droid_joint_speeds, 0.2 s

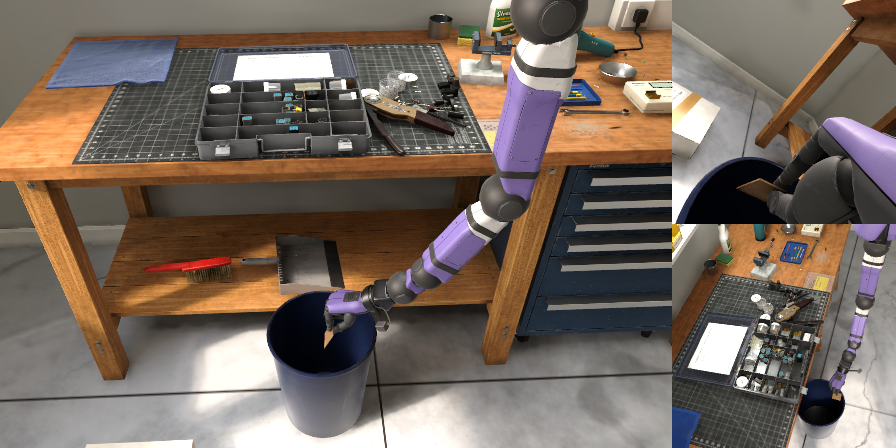R joints 4 -6 46 8 13 11, 345 -48 479, 28 -4 -96, 92 -27 28, 0, tips 15 41 122, 17 52 120, 7 32 70, -8 29 64, -17 31 56. Torso joints 248. Camera 376 884 1594, -4 -77 -64, -100 5 0

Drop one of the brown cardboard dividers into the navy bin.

[0.00, -0.02, 0.04, 0.00, -0.02, 0.00, 1.00, -0.005, -0.001, -0.005, 0.000, 0.000, 0.000, 0.000, 0.000, 0.000, 0.000, 0.000, 0.000, 0.000, 0.000, 0.000, -0.090]
